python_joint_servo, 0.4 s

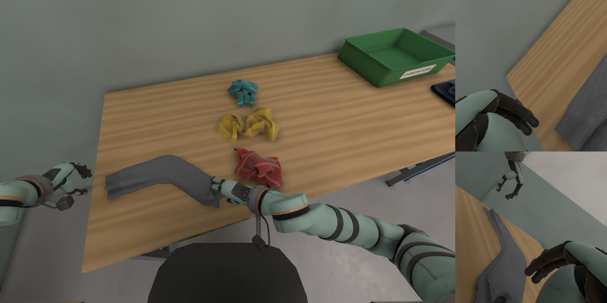R joints 27 38 -57 140 27 -64 47, 311 17 65, 24 35 -91, 50 76 42, 45, tips 13 11 105, 18 68 105, 4 68 105. L joints -45 89 26 142 46 -60 93, 333 394 92, 9 1 -100, -97 -22 -9, 34, tips 13 -16 104, 18 -63 105, 3 -62 105. Torso joints 225. Base. Head 0 48. Camera 143 1 536, 55 0 -83, 0 -100 0
right.servo_j([0.471, 0.668, -0.992, 2.443, 0.477, -1.113, 0.818])
right.gripper.move(0.045)
right.move_thumb(0.013, 0.011, 0.105)
right.move_index(0.018, 0.068, 0.105)
right.move_middle(0.004, 0.068, 0.105)
left.servo_j([-0.787, 1.547, 0.456, 2.483, 0.800, -1.056, 1.625])
left.gripper.move(0.034)
left.move_thumb(0.013, -0.016, 0.104)
left.move_index(0.018, -0.063, 0.105)
left.move_middle(0.003, -0.062, 0.105)
torso.move(0.225)
base.move(0.000, 0.000, 0.000)
head.move(-0.001, 0.839)

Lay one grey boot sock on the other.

right.servo_j([0.497, 0.649, -0.993, 2.429, 0.515, -1.155, 0.832])
right.gripper.move(0.042)
right.move_thumb(0.013, 0.014, 0.105)
right.move_index(0.018, 0.066, 0.105)
right.move_middle(0.004, 0.066, 0.105)
left.servo_j([-0.786, 1.545, 0.455, 2.483, 0.800, -1.060, 1.627])
left.move_middle(0.003, -0.063, 0.106)
head.move(-0.002, 0.839)
